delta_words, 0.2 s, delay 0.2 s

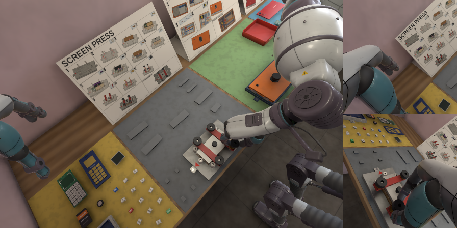R 151 560 189, 0 100 0, -98 0 19, 12, tips 22 36 153, 23 81 154, 9 55 79. L -314 322 128, 0 100 0, 43 0 -90, 119, tips 21 14 152, 30 -130 154, 6 -130 154. Camera 648, -9 88 47, 99 10 0

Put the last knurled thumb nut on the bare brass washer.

R left 1 down 5 tipaway 0 close 12t500507499i501492498m500500500 L right 0 tipaway 0t500500500i500500500m500500500
